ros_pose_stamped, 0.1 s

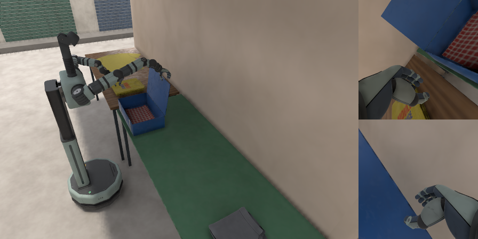R 750 -125 439, 13 2 -99, 98 17 13, 47, tips 13 10 104, 18 70 105, 3 70 105, -10 68 102. L 437 336 223, 8 -1 -100, -99 9 -8, 25, tips 12 -21 105, 18 -58 105, 3 -58 105, -11 -59 103. Base. Camera 40 -1771 1330, 37 71 -59, 89 -45 2
right_pose: {position: {x: 0.7504, y: -0.1252, z: 0.4389}, orientation: {x: 0.642, y: 0.764, z: 0.049, w: 0.045}}
right_gripper: {position: 0.0467}
right_thumb: {thumb_x: 0.0126, thumb_y: 0.0105, thumb_z: 0.1043}
right_index: {index_x: 0.0179, index_y: 0.0696, index_z: 0.1053}
right_middle: {middle_x: 0.0034, middle_y: 0.0698, middle_z: 0.1053}
right_ring: {ring_x: -0.0104, ring_y: 0.0681, ring_z: 0.1021}
left_pose: {position: {x: 0.4366, y: 0.3356, z: 0.2226}, orientation: {x: -0.676, y: 0.736, z: -0.029, w: 0.026}}
left_gripper: {position: 0.0250}
left_thumb: {thumb_x: 0.0120, thumb_y: -0.0206, thumb_z: 0.1045}
left_index: {index_x: 0.0178, index_y: -0.0581, index_z: 0.1054}
left_middle: {middle_x: 0.0033, middle_y: -0.0583, middle_z: 0.1051}
left_ring: {ring_x: -0.0106, ring_y: -0.0589, ring_z: 0.1025}
base: {forward: 0.0000, left: 0.0000, turn_left: 0.000}

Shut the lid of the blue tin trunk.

right_pose: {position: {x: 0.7520, y: -0.1257, z: 0.4246}, orientation: {x: 0.642, y: 0.764, z: 0.050, w: 0.046}}
right_gripper: {position: 0.0416}
right_thumb: {thumb_x: 0.0126, thumb_y: 0.0135, thumb_z: 0.1043}
right_index: {index_x: 0.0179, index_y: 0.0656, index_z: 0.1053}
right_middle: {middle_x: 0.0033, middle_y: 0.0649, middle_z: 0.1053}
right_ring: {ring_x: -0.0104, ring_y: 0.0651, ring_z: 0.1021}
left_pose: {position: {x: 0.4368, y: 0.3356, z: 0.2225}, orientation: {x: -0.676, y: 0.736, z: -0.029, w: 0.026}}
left_gripper: {position: 0.0252}
left_thumb: {thumb_x: 0.0121, thumb_y: -0.0204, thumb_z: 0.1045}
left_index: {index_x: 0.0178, index_y: -0.0582, index_z: 0.1054}
left_ring: {ring_x: -0.0106, ring_y: -0.0585, ring_z: 0.1025}
base: {forward: 0.0000, left: -0.0002, turn_left: 0.000}
